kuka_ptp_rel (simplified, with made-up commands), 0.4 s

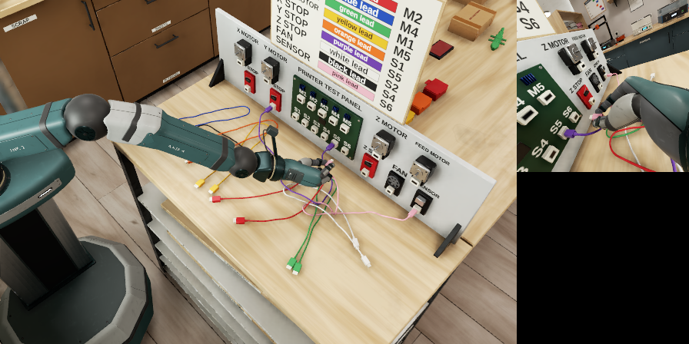R joints -49 66 59 -15 76, 593 678 79, 2 92 -40, 100 -3 -2, 2, tips 11 32 126, 17 53 126, 6 44 67. Torso joints 610. Base. Camera 1023 34 1009, -45 42 -78, 69 73 -1

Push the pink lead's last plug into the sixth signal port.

PTP_REL {A1 2.22, A2 -12.18, A3 21.09, A4 -4.69, A5 -4.91}
GRIP(0.0)
SET_thumb({thumb_x -1.1, thumb_y 2.8, thumb_z -0.3})
SET_index({index_x 0.5, index_y -3.7, index_z -1.4})
SET_middle({middle_x 0.0, middle_y 0.0, middle_z -2.7})
